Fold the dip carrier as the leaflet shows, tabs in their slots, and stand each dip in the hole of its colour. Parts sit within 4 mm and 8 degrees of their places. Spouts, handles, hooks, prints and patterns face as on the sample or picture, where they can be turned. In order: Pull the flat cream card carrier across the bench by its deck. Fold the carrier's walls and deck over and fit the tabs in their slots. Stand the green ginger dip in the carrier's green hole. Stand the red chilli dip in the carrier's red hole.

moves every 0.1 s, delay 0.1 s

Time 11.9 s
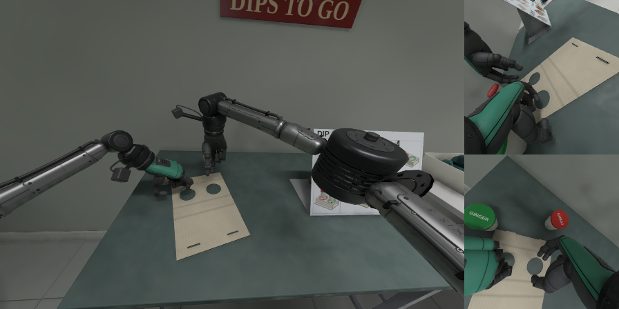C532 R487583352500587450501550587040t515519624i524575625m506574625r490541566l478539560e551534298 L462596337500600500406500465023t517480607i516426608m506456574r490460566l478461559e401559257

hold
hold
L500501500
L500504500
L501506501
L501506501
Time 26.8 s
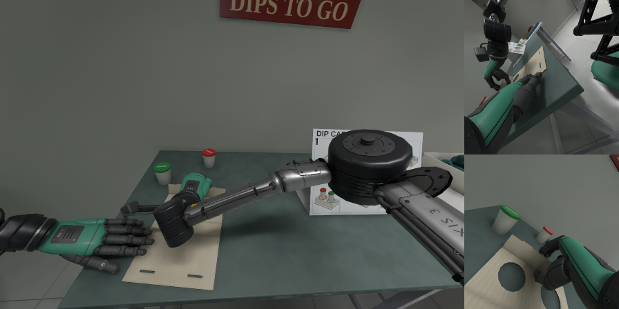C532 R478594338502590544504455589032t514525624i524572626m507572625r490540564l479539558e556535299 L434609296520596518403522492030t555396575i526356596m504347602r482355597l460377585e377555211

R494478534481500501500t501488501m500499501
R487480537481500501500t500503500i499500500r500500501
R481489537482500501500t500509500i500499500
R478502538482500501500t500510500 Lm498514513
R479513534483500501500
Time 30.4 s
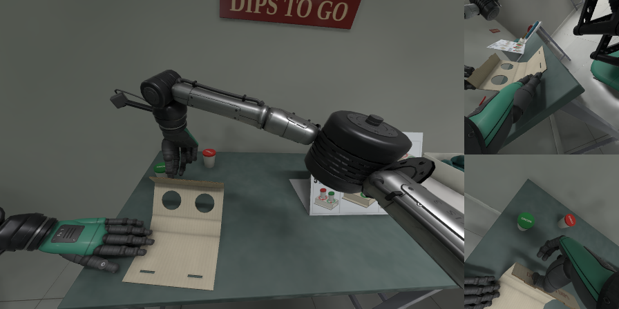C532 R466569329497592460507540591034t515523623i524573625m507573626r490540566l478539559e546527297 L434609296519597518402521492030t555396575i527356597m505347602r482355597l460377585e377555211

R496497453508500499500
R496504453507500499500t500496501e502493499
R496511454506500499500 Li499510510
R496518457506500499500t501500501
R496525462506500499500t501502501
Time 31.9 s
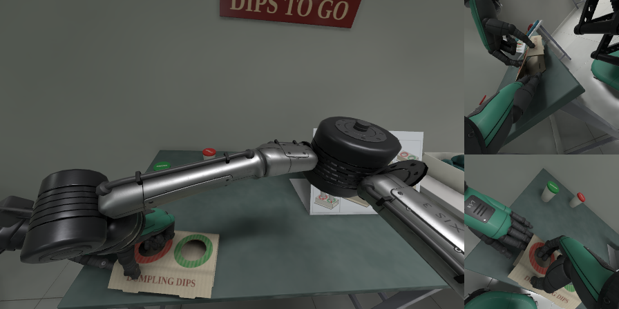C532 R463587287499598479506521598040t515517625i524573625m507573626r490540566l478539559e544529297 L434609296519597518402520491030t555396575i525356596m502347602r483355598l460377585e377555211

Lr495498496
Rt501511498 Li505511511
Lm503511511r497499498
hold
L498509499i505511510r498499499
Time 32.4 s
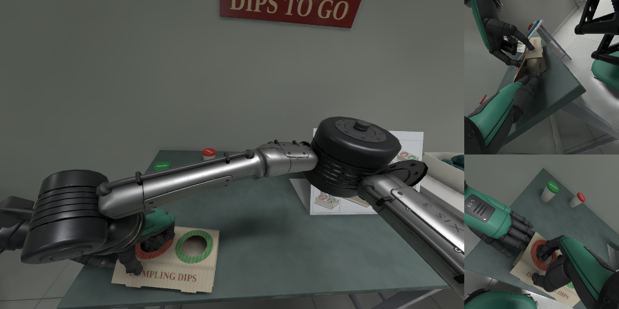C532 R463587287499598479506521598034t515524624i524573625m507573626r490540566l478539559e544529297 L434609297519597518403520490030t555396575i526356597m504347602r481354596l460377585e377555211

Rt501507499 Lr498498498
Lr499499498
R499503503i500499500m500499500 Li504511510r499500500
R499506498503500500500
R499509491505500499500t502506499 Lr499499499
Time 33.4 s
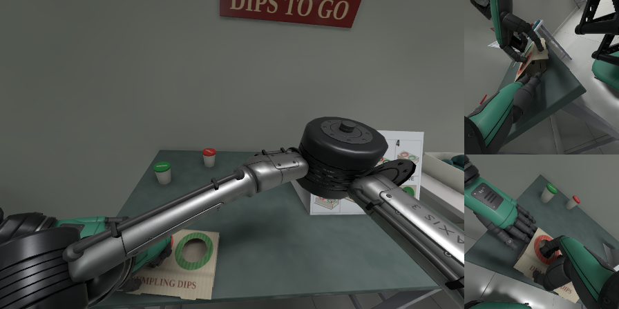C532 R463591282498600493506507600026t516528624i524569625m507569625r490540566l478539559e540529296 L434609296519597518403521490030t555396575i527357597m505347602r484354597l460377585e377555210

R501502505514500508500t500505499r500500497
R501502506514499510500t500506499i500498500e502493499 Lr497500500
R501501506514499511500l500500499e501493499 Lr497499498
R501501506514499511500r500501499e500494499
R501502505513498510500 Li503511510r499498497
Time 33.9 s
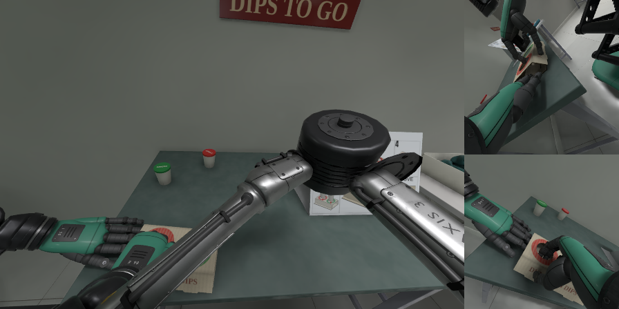C532 R463592284483597517506483598025t515527624i523568625m507566625r490540563l479539557e538527296 L433609297519597518403521490029t555396575i527357597m505347602r481356599l460377585e377555211

R500500505508498507500t501507498r500501499l500501499 Lr500497495
R499500504503499504500t502509498i500497499m500499499r500501498l500501498 Lm501510509r501497496
Rt502509498m500498499 Lr502497496
R499501503t502509498i500495499r500500497l500500498
Rt502510498m499498500r500500498 Li503510510
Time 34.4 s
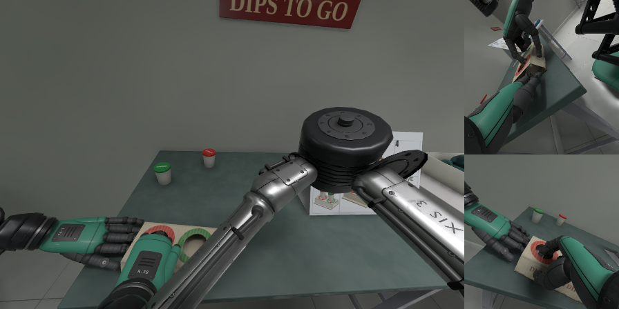C532 R463592285474593526506475597023t515529624i523569625m507565624r490542561l478540555e539526296 L434609297519597518403521490029t555396575i527357597m505347602r482357600l460377585e377555211

Rt502511497l500500498 Lm500510510
Rt502513497i499493498m500497499r500501498
Rt502514496i499492498m500496499l500501498
Rr500501498 Li502510510
Rt502512497 Lm500510510
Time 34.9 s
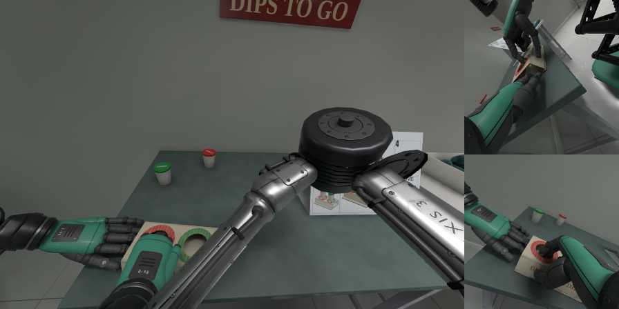C532 R464592286474593526506475597019t515531623i523568625m506563623r490542558l478541552e539526296 L433609297519597518403521490030t555396575i527356597m505347602r483357600l460377585e377555211

Rt502509498i500494499m500499500r500501498l500501499
Rt502507498i500495499m500501500
Rt502505499i500496499m500502500
R499501506t502504499i500497499 Li503511510m501510510
R499503510t502503500m500502501r500500501
R499506509l501499501
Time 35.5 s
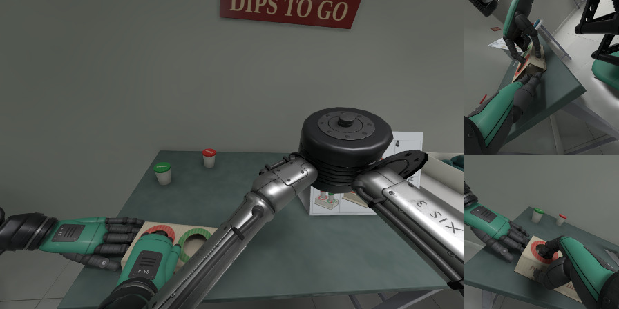C532 R464592286474593526506475597021t515530623i523567625m506564624r490543556l478542551e539526296 L433609297519597518403521490030t555396575i527356597m504347602r483357600l460377585e377555211

R499508506t502507499m500500501 Lm501509510
R499509504t502508498m500499499l501500500 Li503511511
R498507504t501511498i500494499m500497499
R498505505t502517495i499488497m500494497 Lm501508509
R498503505t502521493i498485496m500492497 Li503510510
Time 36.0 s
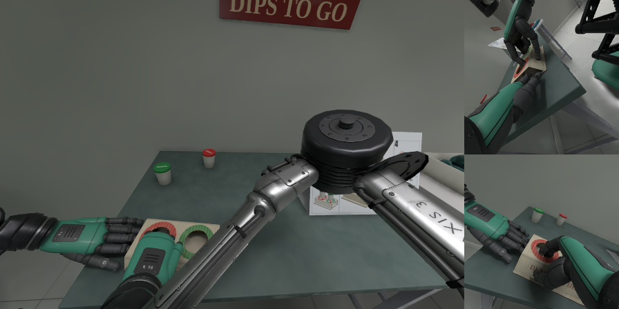C532 R464594288473593526506475597021t516530623i524570625m506564624r490543557l479542552e540527297 L433609297518597518403520490029t555396575i527357597m504347603r483357600l460377585e377555211

Rt502522492r499500499 Lm501509509
Rm500496499
Ri499488497 Lm501508508
R499502504
Lm501508508
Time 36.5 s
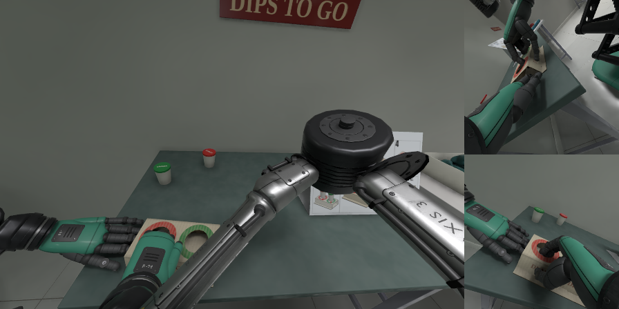C532 R464593288474593526506475597013t515534622i523566624m506559622r490543556l478542551e541527296 L433609297519597518403521490030t555396575i527356597m504347602r483357600l460377585e377555211

Rt503519494i499487497m499497499 Lm501508507
R499502503m499496499
Rl500500499 Lm501509508
R499502503m500497499 Lm501509509
R499503503t503519493m500498499 Lm501510510
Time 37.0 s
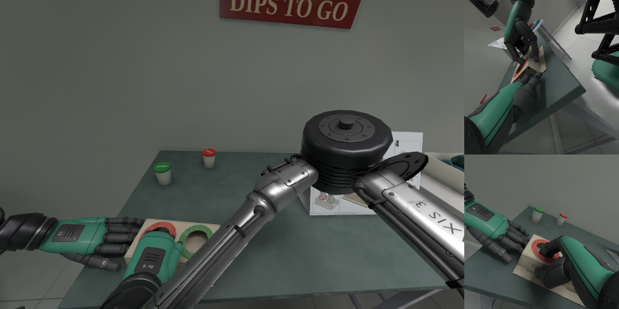C532 R464594288474593526506475597010t515536622i523564625m506557622r490543556l478542551e540527296 L433609297519597518403520490030t555396575i527356597m504347602r483357600l460377585e377555211

Li503511511
hold
hold
Lm501510510
Li503511510
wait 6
R500504502 L497503499m501510510
R500505501 L496497499
L495495500
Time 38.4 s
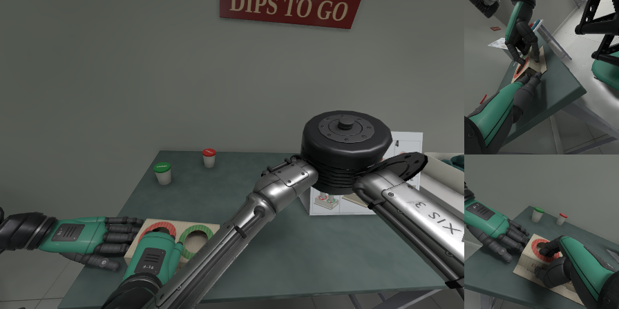C532 R464594288473593526506475597009t516537622i523564625m506558622r490543556l478542551e540527296 L433608296518597517403520490028t555396575i527358599m504349604r483357600l460377585e377555210

R500503502t501513495i499490497m500498499 L492495500m501507507
R500501502t500504499i500497499m500499500 L487495500i501506505
R500500502t500499500i500501500m499500500 L481495501i500504504m501505505
R500499502t500498500i500501500m500501500 L477492502m501501501
R501497503t500498500i500501500m500502500 L475489502i499494495m500499499
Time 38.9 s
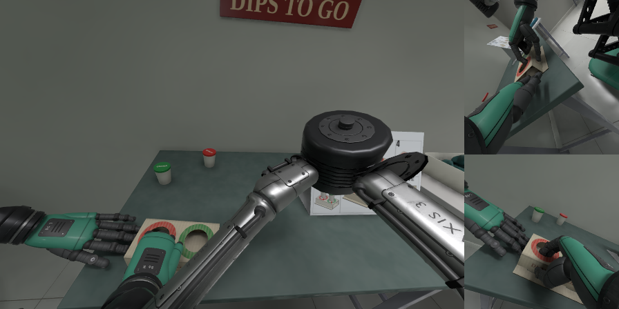C532 R464594287474593526506475597012t516535622i523566625m506559623r490543556l478542551e541527296 L428605296515598517402516490021t555396575i529366606m505355611r483357600l460377585e377553209

R501493502t500498500i500502500m500502500 L476486501i498492492m499494494
R500489501t500493501i500506500m500506501r500499501l500499501 L476486501i498492492m499492492
R500482501t500484501i500513500m500513501r500498504l501497503 L474484501
R499476502t500493501i500503500m500505501r500499504l501498505 L471483502
R497474510499499499500t500492501i500505500m500508501r500499503e510486499 L474485501
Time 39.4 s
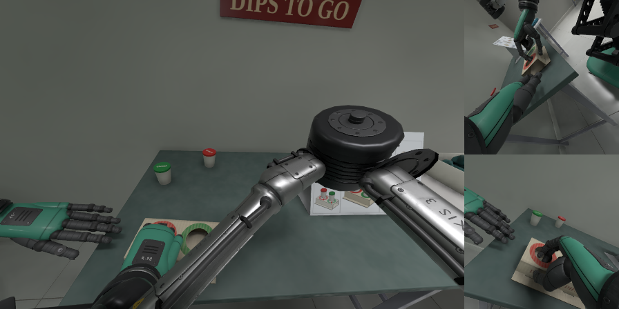C532 R464588288474593526506475597032t516525623i523575625m506569624r490541558l478540552e543525296 L414598297514598517402516490029t555396575i527357597m505347603r483357600l460377585e376550208

R494476521498498498500t499491501i500507500m500510501r500499505l500500502e514484499 L480489501
R491481535497497496500t499485501i500514500m501516501r500499505l500500502 L489494501
R488486546496496494500t500482500i500517500m501518501
R487490552495496494500i500510500l501500502
R487491553495495494500m500507500r500500502l501500502e506498500
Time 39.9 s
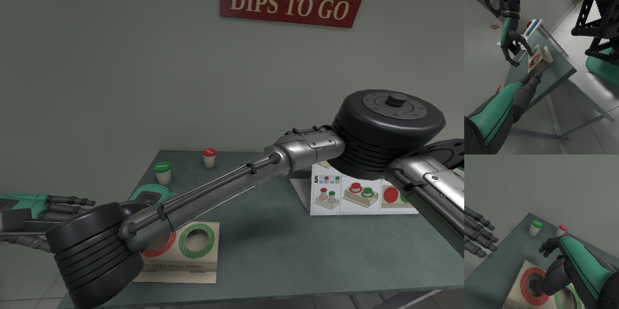C532 R460578304480596520500479598067t515507625i523590625m507587625r490540565l478539557e549520296 L407593298514598517402516490029t555396575i527357597m505347603r483357600l460377585e376549208

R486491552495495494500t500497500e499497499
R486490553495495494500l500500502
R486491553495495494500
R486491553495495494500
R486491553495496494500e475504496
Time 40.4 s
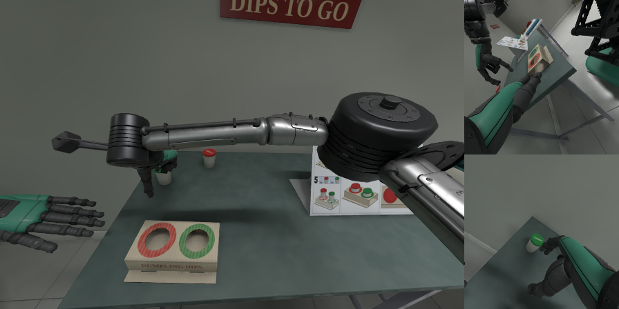C532 R453573331490599509489490599075t515502624i523592625m506591625r490540566l478539559e548521296 L407594298514598517402515490029t555396575i527357597m505347603r483357600l460377585e376549208

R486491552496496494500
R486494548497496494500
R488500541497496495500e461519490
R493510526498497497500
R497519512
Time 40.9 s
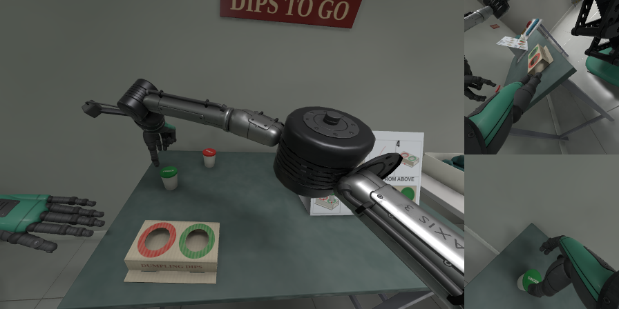C532 R447570355500600499482500598075t515502624i523592625m506591625r490540566l478539559e531525292 L407594298514598517402515490029t555396575i527357597m505347603r483357600l460377585e376549208

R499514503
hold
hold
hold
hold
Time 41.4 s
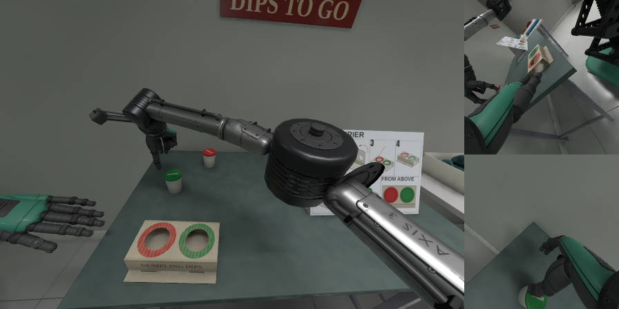C532 R447575356500600500481500598075t515502624i523592625m506591625r490540566l478539559e528529292 L407594298514598517402515490029t555396575i527357597m505347603r483357600l460377585e376549208

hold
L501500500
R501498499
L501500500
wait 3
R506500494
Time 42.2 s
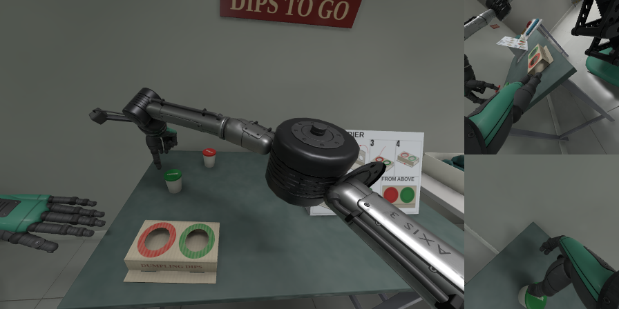C532 R447574356500600500481500598075t515502624i523592625m506591625r490540566l478539559e528529292 L408594298514598517402515490029t555396575i527357597m505347603r483357600l460377585e376549208

R513500488
R521499483
R523499480
R520499482
R514499486
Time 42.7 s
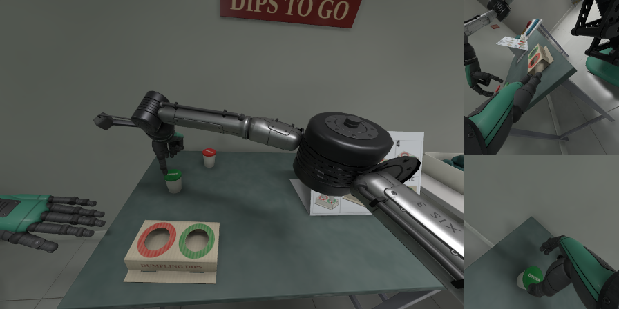C532 R455575349500600500481499598075t515502624i523592625m506591625r490540566l478539559e540527296 L408594298514598517402515490029t555396575i527357597m505347603r483357600l460377585e376549208

R508499492
hold
hold
hold
R500508500
R500515500e501503500
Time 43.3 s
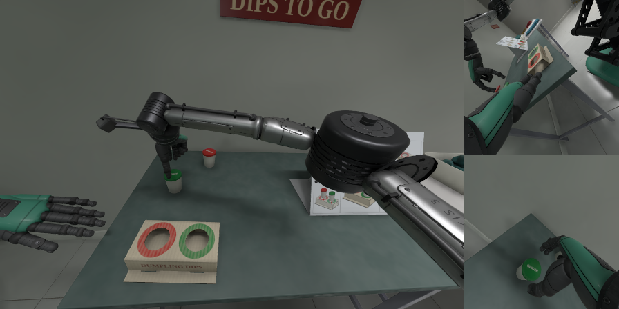C532 R458574346500600500481500598075t515502624i523592625m506591625r490540566l478539559e545527297 L408594298514598517402515490029t555396575i527357597m505347603r483357600l460377585e376549208

R501519500
R501516499t500503500i500497500m500497500
R501516499t500509500i500492500m500492500
R500513500t500512500i500488500m500488500
R500507500t500512500i501488500m500488500
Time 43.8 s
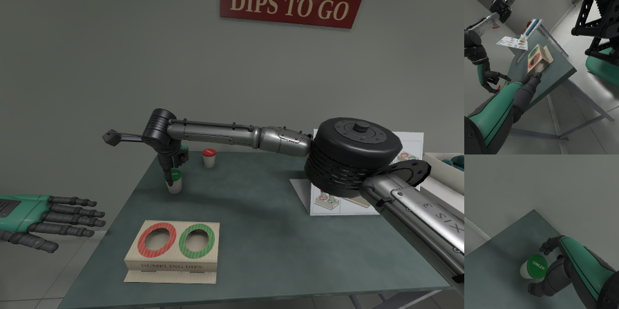C532 R458583346500600500481500598069t515505624i523589625m506589625r490540566l478539559e546530297 L408594298514598517402515490029t555396575i527357597m505347603r483357600l460377585e376549208

R500502500t500499500i500498500m500497500
Rt500503500i500499500m500499500r500500499l501500499
Rt500508499i499498500m500498499r500500497l501500497
Rt501513499i500494500m500495499
Rm500494499r500500497
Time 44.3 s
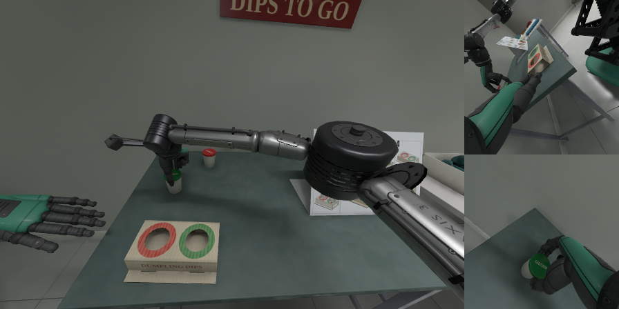C532 R458585346500600500481500598050t515514624i523580625m506580625r490540565l479539558e545531297 L408594298514598517402515490029t555396575i527357597m505347603r483357600l460377585e376549208

Rt501511499i500493499m500492499r500500497l501501498
R500497499l501501498
R500488499t500511499r500500497l500501498
R501479498t500512499r500500497l500500498
R506475491500502500500
R512478481500503500500r500501497l500501498
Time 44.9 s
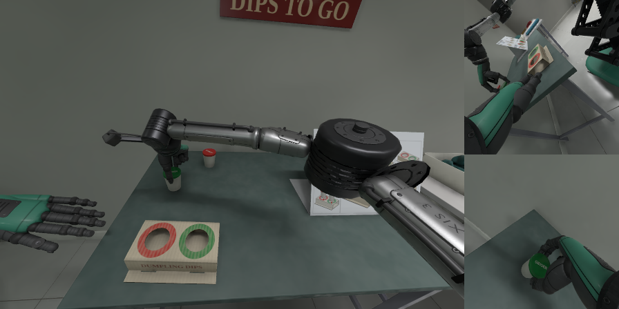C532 R458581346500600500481500598049t515514625i524578625m507578625r490540560l479540554e546529297 L408594298514598517402515490029t555396575i527357597m505347603r483357600l460377585e376549208

R519483469500504500500e521484500
R523488461500505500500
R526491456499506499500t501513498r500501498l500501498
R527492455499507499500
R527492455499507500500e521489497
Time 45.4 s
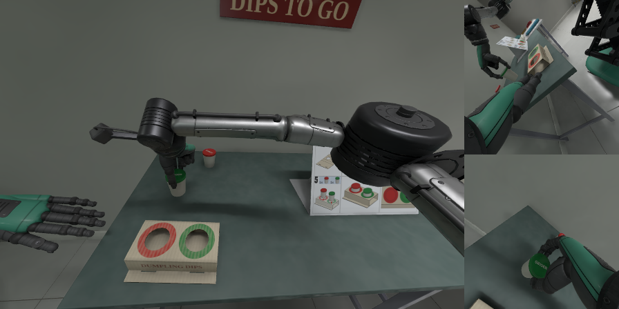C532 R468573330500600500489500599048t515514625i524578625m507578625r490541557l478541552e557523297 L408594298514598517402515490029t555396575i527357597m505347603r483357600l460377585e376549208

R527492455499507500500r500502499
R527491455499507499500
R526491456499506499500
R522494462499505499500
R518496470499505499500
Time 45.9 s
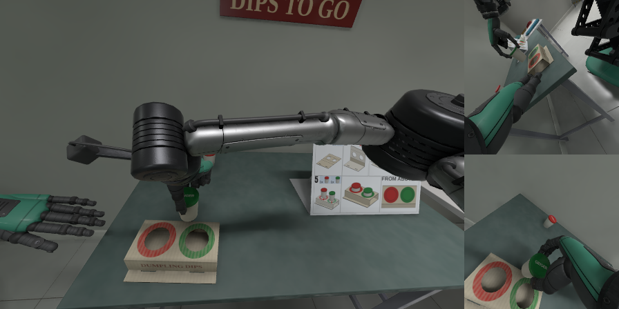C532 R481569307500600501501499600048t515515624i524578625m507578625r490543556l478542550e566519295 L408594298514598517402515490029t555396575i527357597m505347603r483357600l460377585e376549208

R513502479e503496498
R508507486499502499500
R504506493
R501503497
hold
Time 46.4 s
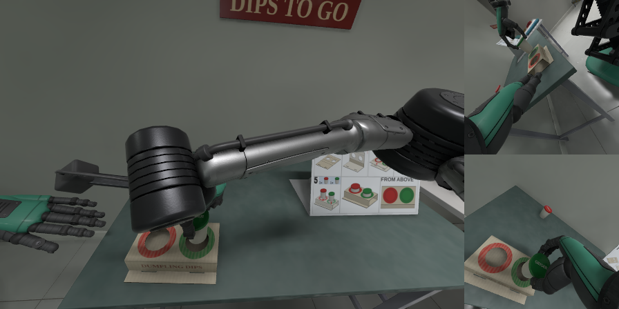C532 R487570297500600500506500600048t515515624i524578625m507578625r490543556l478542550e568518295 L408594298514598517402515490029t555396575i527357597m505347603r483357600l460377585e376549209

hold
R499507499
R498515498
R499521499
R500521500
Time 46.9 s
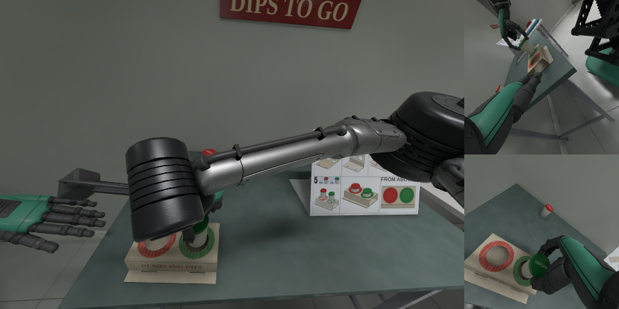C532 R487574297501600500506500600048t515515624i524578625m507578625r490543556l478542550e567520295 L408594298514598517402515490029t555396575i527357597m505347603r483357600l460377585e376549209

R500520500
R500517499
R500513499
R500510500t501509499i499496500m500496499
R500505500t500503500i500499500m500499500
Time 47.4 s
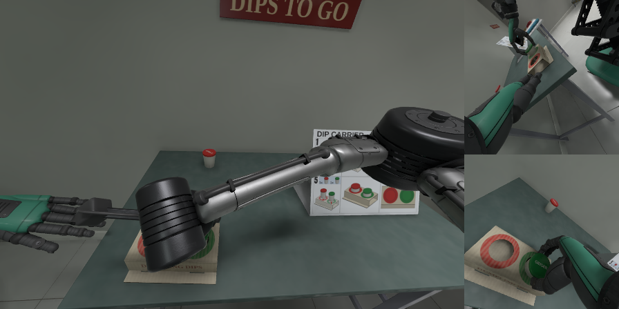C532 R487583297501600500506500600048t515515624i524578625m507578625r490543556l478542550e566525297 L408594298514598517402515490029t555396575i527357597m505347603r483357600l460377585e376549208

Rt500499500i500501500m500501500
R500500499t500498500i500501500m500501500
Rt500498500i500502500m500502500
Rt500498500i500502500m500502500
Rt500495500i500506500m500505500r500499501l500499501
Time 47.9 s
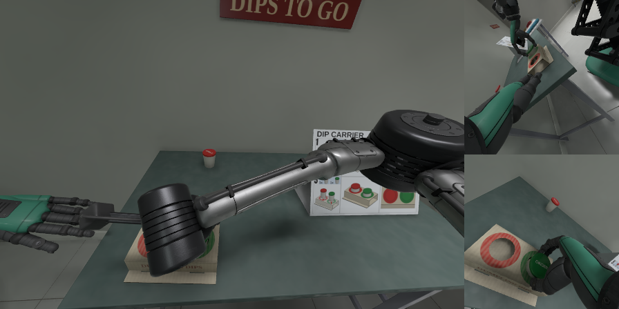C532 R487585297500600500506500600053t515513624i524580625m507580625r490543556l478542550e566525297 L408594298514598517402515490029t555396575i527357597m505347603r483357600l460377585e376549208

Rt500494500i500506500m500506500r500499502l501497503
Ri500505500r500498506l500499504
Rr500499504l501498504
Rr500497504l500499505
Rr500498504
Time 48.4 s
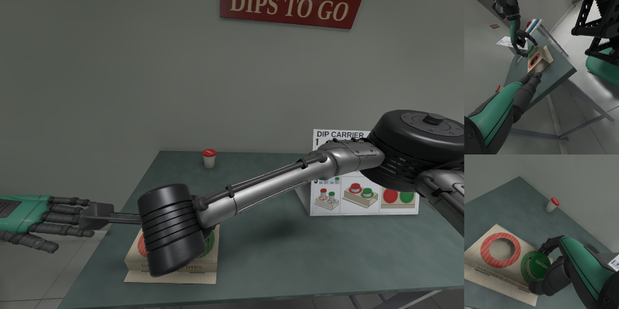C532 R487585297501600500506500600065t515507625i524587625m507587625r490541561l478540555e566525297 L408594298514598517402515490029t555396575i527357597m505347603r483357600l460377585e376549209

Rl500500504
Rl501500502
Rr500501501
R501498500r500501501
R500488500e501490498
R500478503500499500500t500497500i500503500m500503500r500501501
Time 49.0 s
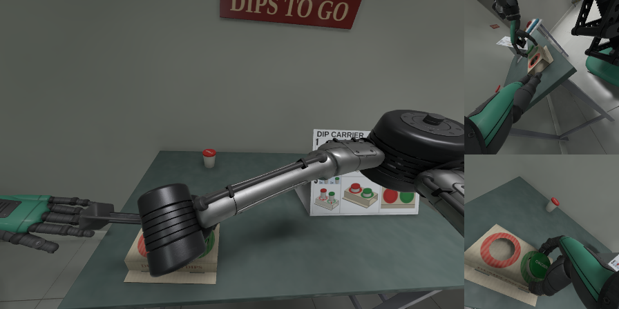C532 R487585297501600500506500600065t515506624i524587625m507587625r491540565l479539559e566525297 L408594298514598517402515490029t555396575i527357597m505347603r483357600l460377585e376549208

R499476514501496499500t500495500i500505500m500505500
R499481527501492497500t500496500
R498487541502487496500
R498492550503484496500
R498495555503483495500e512501498
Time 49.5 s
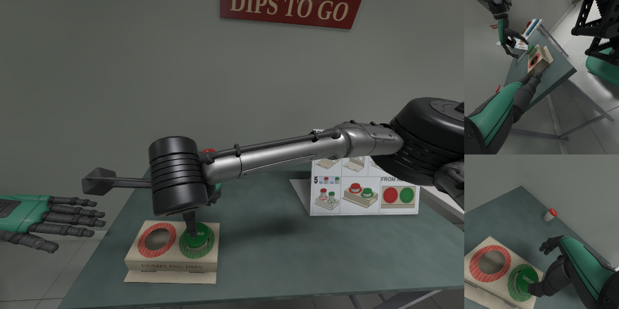C532 R486575307504600501495499600074t515502625i524591625m507591625r491540566l479539559e570521295 L408594298514598517402515490029t555396575i527357597m505347603r483357600l460377585e376549209

R498496556503483495500e506501499
R497495556503482495500e503503500
R498496556503482495500e500504501
R498494556504482495500e497502501
R498496556504483495500e492506503
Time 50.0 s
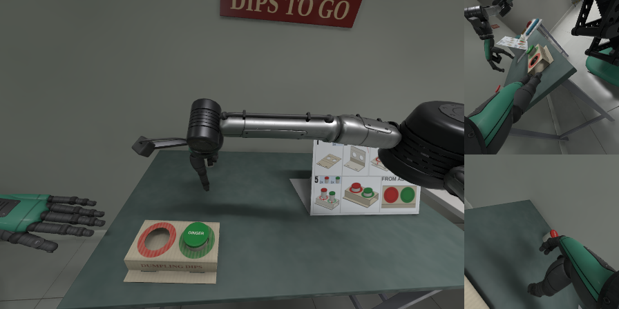C532 R485572336512599507465498593074t515502625i524592625m507591625r491540566l479539559e573522295 L408594298514598517402515490029t555396575i527357597m505347603r483357600l460377585e376549208

R497496556503483495500e488505503
R497497556503482495500
R497496556504482495500
R498496556504482495500
R498498552503484496500
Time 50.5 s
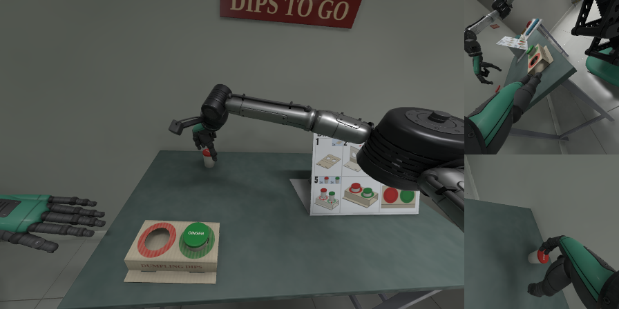C532 R484570365518597516437499578074t515502625i524592625m507591625r491540566l479539559e565525297 L408594298514598517402515490029t555396575i527357597m505347603r483357600l460377585e376549208

R498503543503486497500
R498512527502491498500
R499518513502496499500
R499514504
R500506501501499500500
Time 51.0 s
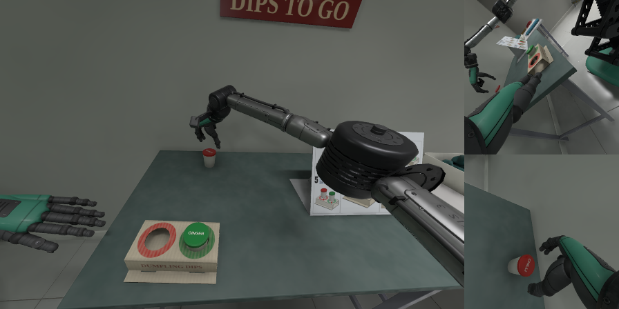C532 R484573384520595523423501564074t515502625i524592625m507591625r491540566l479539559e552531298 L408594298514598517402515490029t555396575i527357597m505347603r483357600l460377585e376549208

hold
hold
hold
hold
R499507499
R498515499e498503501
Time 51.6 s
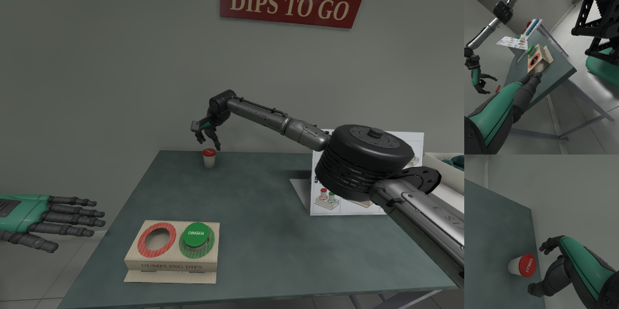C532 R484575384519595524422500563074t515502625i524592625m507591625r491540566l479539559e552532298 L408594298514598517402515490029t555396575i527357597m505347603r483357600l460377585e376549208

R498519500
R499516500t500502500i500497500m500497500
R499515499t500508500i500491500m500492500
R500512500t500512500i500488500m500488500
R500508500t500511500i500488500m500488500
